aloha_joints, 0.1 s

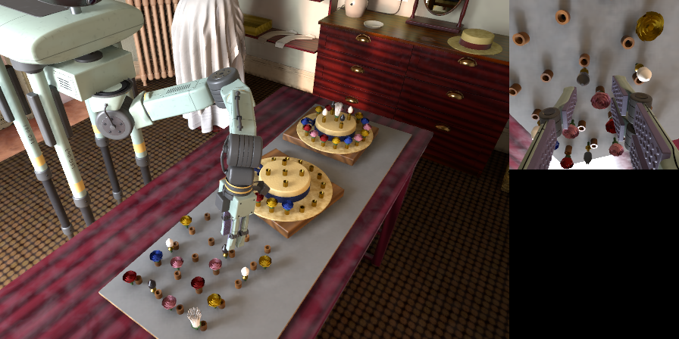R joints -37 108 87 87 -116 -90 62, 753 -118 924, -7 -15 -99, 92 -40 0, 38. Torso joints 600. Base. Camera 1152 -604 1639, -44 64 -63, 82 57 1
[-0.646, 1.880, 1.513, 1.524, -2.026, -1.567, 1.082, 0.32, 0.600, 0.000, 0.000, 0.000]

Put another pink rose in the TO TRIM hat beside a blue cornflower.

[-0.588, 1.872, 1.528, 1.547, -2.016, -1.531, 1.012, 0.32, 0.600, 0.000, 0.000, 0.000]
